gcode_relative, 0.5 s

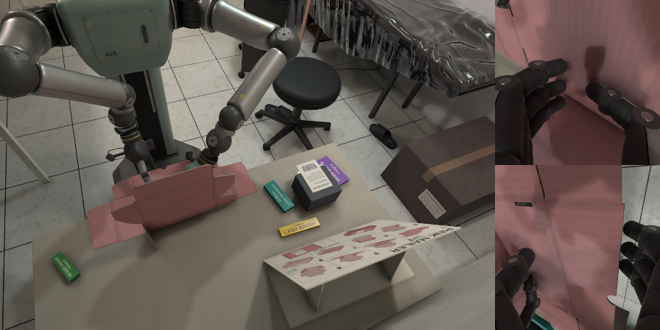R 441 -58 8, 54 8 -84, -84 3 -54, 93, tips 0 -56 145, 23 54 147, 0 54 147, -23 54 147. L 565 30 27, 23 -60 -77, 5 79 -61, 20, tips 0 18 142, 23 -20 147, 0 -20 147, -23 -20 147. Base. Camera 1057 -25 898, -51 28 -81, 39 92 7

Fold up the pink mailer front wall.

T1 G91 G1 X10.7 Y-1.1 Z28.1 A0.2 B-2.3 C0.0 S92.7
T2 G91 G1 X0.0 Y0.0 Z0.0 A0.0 B0.0 C0.0 S57.5
